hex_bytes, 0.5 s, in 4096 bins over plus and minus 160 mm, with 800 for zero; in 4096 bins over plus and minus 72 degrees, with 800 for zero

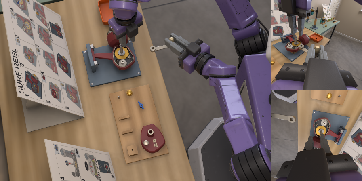R -58 1185 730, -1 100 0, -82 0 -57, 24. L 84 1175 718, -69 17 70, 71 0 70, 16. Base. Camera 1321, -2 91 42, 100 3 0

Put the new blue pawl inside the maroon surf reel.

D379E9A1C7FF7FF7F2BDF800800800800800800FFF800800800
